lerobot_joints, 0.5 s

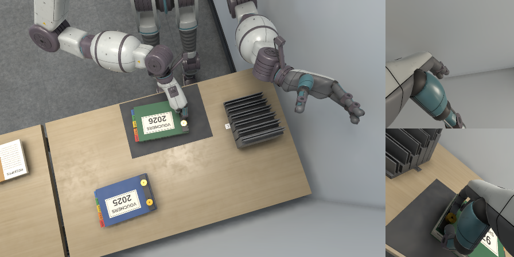R joints 14 33 -60 127 -9 -77 53, 379 3 44, 4 -1 -100, 97 25 4, 15, tips 24 33 134, 26 82 135, 9 56 78. L joints 2 12 5 130 114 31 -3, 574 371 524, 81 -17 56, -22 -97 2, 119, tips 21 14 152, 30 -130 154, 6 -130 154. Torso joints 569. Base. Camera 703 12 1189, -19 3 -98, 13 99 1
{"right_j1.pos": 14.4, "right_j2.pos": 32.7, "right_j3.pos": -59.6, "right_j4.pos": 126.5, "right_j5.pos": -8.7, "right_j6.pos": -76.9, "right_j7.pos": 53.0, "right_grip.pos": 13, "right_thumb_x.pos": 24.1, "right_thumb_y.pos": 33.2, "right_thumb_z.pos": 133.5, "right_index_x.pos": 26.1, "right_index_y.pos": 82.0, "right_index_z.pos": 134.7, "right_middle_x.pos": 8.7, "right_middle_y.pos": 55.7, "right_middle_z.pos": 78.3, "left_j1.pos": 2.0, "left_j2.pos": 12.1, "left_j3.pos": 5.2, "left_j4.pos": 129.9, "left_j5.pos": 113.7, "left_j6.pos": 31.0, "left_j7.pos": -3.1, "left_grip.pos": 100, "left_thumb_x.pos": 21.4, "left_thumb_y.pos": 13.5, "left_thumb_z.pos": 151.9, "left_index_x.pos": 29.9, "left_index_y.pos": -129.6, "left_index_z.pos": 153.6, "left_middle_x.pos": 5.8, "left_middle_y.pos": -130.1, "left_middle_z.pos": 154.5, "t1.pos": 568.5, "forward.pos": 0.0, "left.pos": 0.0, "turn_left.pos": 0.0}

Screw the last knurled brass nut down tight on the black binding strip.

{"right_j1.pos": 37.5, "right_j2.pos": 45.4, "right_j3.pos": -75.1, "right_j4.pos": 121.6, "right_j5.pos": 36.0, "right_j6.pos": -47.1, "right_j7.pos": 7.4, "right_grip.pos": 12, "right_thumb_x.pos": 24.1, "right_thumb_y.pos": 33.5, "right_thumb_z.pos": 133.5, "right_index_x.pos": 26.0, "right_index_y.pos": 80.9, "right_index_z.pos": 134.7, "right_middle_x.pos": 8.7, "right_middle_y.pos": 56.2, "right_middle_z.pos": 79.0, "left_j1.pos": 1.9, "left_j2.pos": 12.1, "left_j3.pos": 5.3, "left_j4.pos": 129.9, "left_j5.pos": 113.6, "left_j6.pos": 30.9, "left_j7.pos": -3.1, "left_grip.pos": 100, "left_thumb_x.pos": 21.3, "left_thumb_y.pos": 13.5, "left_thumb_z.pos": 151.9, "left_index_x.pos": 29.9, "left_index_y.pos": -129.6, "left_index_z.pos": 153.6, "left_middle_x.pos": 5.8, "left_middle_y.pos": -130.1, "left_middle_z.pos": 154.5, "t1.pos": 568.8, "forward.pos": -0.1, "left.pos": 0.1, "turn_left.pos": 0.0}
